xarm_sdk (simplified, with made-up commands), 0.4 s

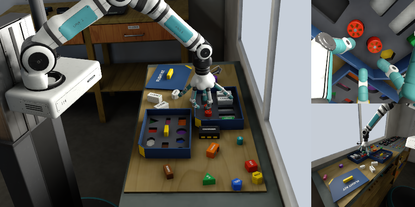R 539 384 885, 0 3 -100, 12 -99 -3, 52, tips 0 -34 147, 113 -36 129, 20 28 146, -20 27 147, -109 -35 133. Base. Camera 927 -915 1708, -37 78 -52, 92 38 -8
arm.set_servo_cartesian([539.0, 383.8, 884.7, -178.3, -0.3, 7.2])
arm.set_gripper_position(279)
arm.move_thumb(0.0, -34.1, 146.8)
arm.move_index(112.5, -36.4, 129.4)
arm.move_middle(20.0, 27.7, 146.4)
arm.move_ring(-19.8, 27.1, 146.7)
arm.move_little(-108.7, -35.4, 132.9)
base.move(0.0, 0.0, 0.0)

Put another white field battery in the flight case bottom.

arm.set_servo_cartesian([447.8, 408.3, 892.0, -178.8, -0.4, 2.0])
arm.set_gripper_position(285)
arm.move_thumb(0.0, -34.5, 146.8)
arm.move_index(112.7, -36.6, 129.7)
arm.move_middle(20.5, 28.4, 146.4)
arm.move_ring(-20.4, 27.6, 146.7)
arm.move_little(-111.6, -36.7, 129.9)
base.move(0.0, 0.1, 0.0)
